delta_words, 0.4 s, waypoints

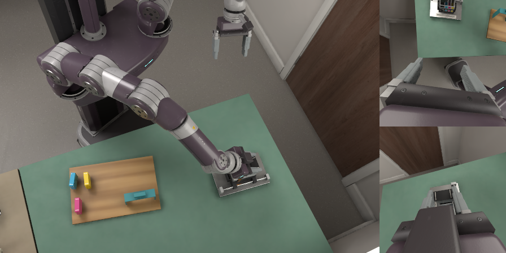R 332 1109 379, 73 64 22, 29 -1 -96, 45. L 233 953 717, 7 90 -43, -98 -1 -18, 94. Base. Camera 1234, 9 91 41, 100 -10 0

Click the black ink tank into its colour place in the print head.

R down 17 away 2 cw 1 close 10 L left 1 tipaway 0 B500500500
